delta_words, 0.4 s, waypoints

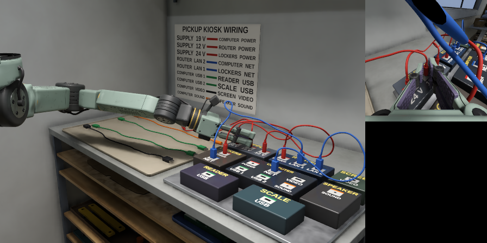R 187 322 937, 94 32 -8, -8 1 -100, 11. Base. Camera 1207, 0 28 96, 100 1 0

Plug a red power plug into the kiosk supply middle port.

R right 2 down 14 away 1 tipleft 2 close 4 B500500500
